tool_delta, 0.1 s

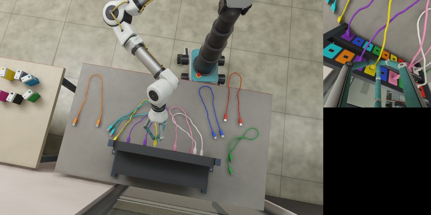R -26 1043 57, -5 81 -59, 98 -7 -17, 4, tips 0 -12 200, 5 3 198, -3 6 198. Base. Camera 1218, 0 98 20, 100 0 0

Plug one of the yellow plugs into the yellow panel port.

R500500500500500500496t500515495i495497498m509481492 B500500500
